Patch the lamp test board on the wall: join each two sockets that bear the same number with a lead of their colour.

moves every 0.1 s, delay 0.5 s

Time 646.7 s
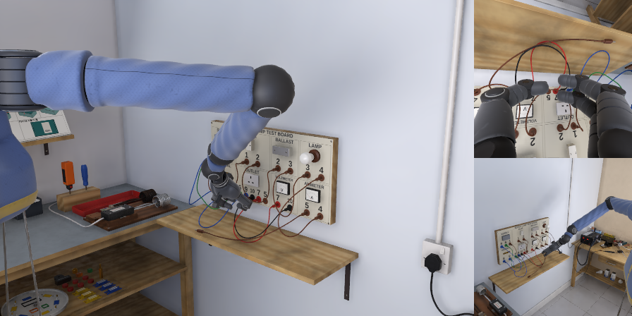C514 R495652677526571565413487548014t500481659i515517660m485518660e513532533

R483503518495483502500
R483504517495483503500e496496532
R482506518496484503500
R481507520496484502500
R479510522496483502500
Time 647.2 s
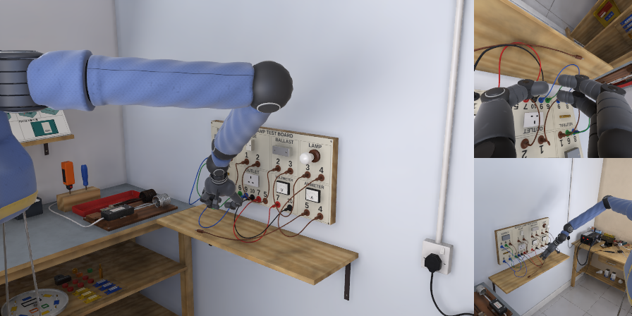C514 R482654685501577564403485519014t500481659i515517660m485518660e513531541

R478512525496484502500
R478517528496486502500e485508553
R480520529497489502500e482509552
R486519526498493501500e484514541
R492515520499496500500e486512532
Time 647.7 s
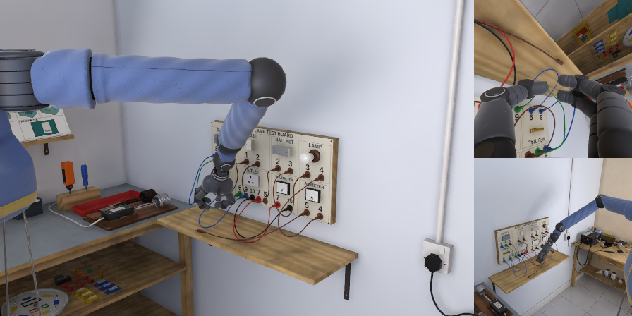C514 R472658696479581554402482489014t500481659i515517660m485518660e510529558

R495510508
R498499503
hold
hold
R500512500500499500500
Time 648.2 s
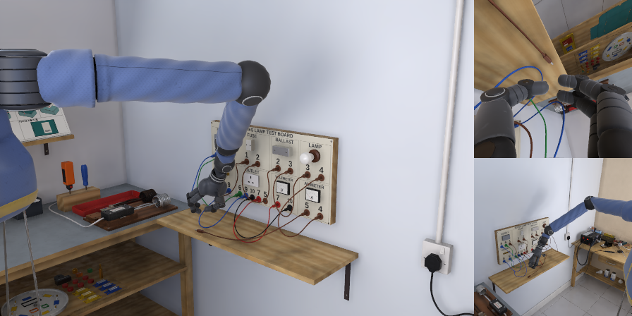C514 R462668711464583542408477467014t500481659i515517660m485518660e502533583

R501527500
R501533499
R500529500
R499522499501500499500
R499515498
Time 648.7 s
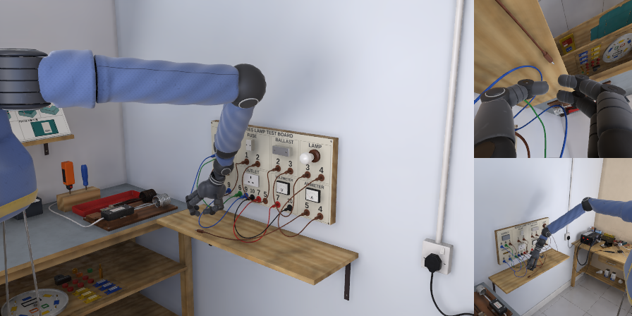C514 R461671713463584541409477466014t500481659i515517660m485518660e500535587

R499508499
R498505499500500500500
hold
hold
Rt500504500i500495500m500495500
